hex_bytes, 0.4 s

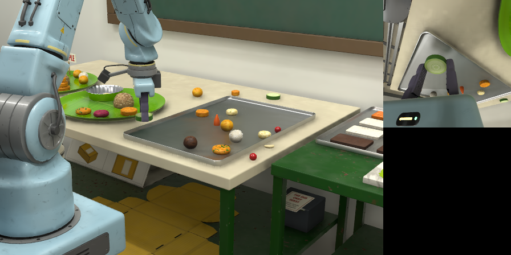R -117 377 1254, 0 100 0, -16 0 99, 41. Camera 435, 0 32 95, 100 0 0

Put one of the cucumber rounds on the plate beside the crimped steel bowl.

A0EBD27768028139196FC
